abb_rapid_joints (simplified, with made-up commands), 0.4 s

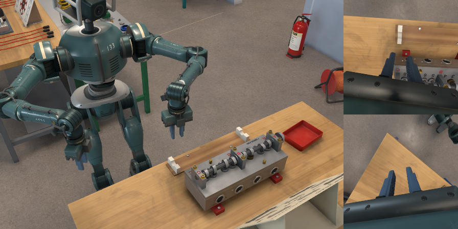R joints 93 33 -85 77 91 -96 166, 547 -188 217, 0 1 -100, -85 53 0, 26. L joints 94 33 -86 77 92 -96 -138, 547 188 218, 0 0 -100, 4 100 0, 26. Torso joints 418. Base. Camera 1469 -206 1162, -71 29 -64, 39 92 -2
T_ROB_R: MoveAbsJ [93.1,33.2,-85.5,77.3,91.5,-96.5,166.2], v10, fine, tool0;
T_ROB_R: g_MoveTo 25.7;
T_ROB_L: MoveAbsJ [93.9,33.4,-86.4,77.3,92.2,-96.2,-138.2], v10, fine, tool0;
T_ROB_L: g_MoveTo 25.7;
Set_torso [418.2];
Set_base [0.0,0.0,0.0];

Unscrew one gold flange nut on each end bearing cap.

Set_base [31.6,55.0,1.1];
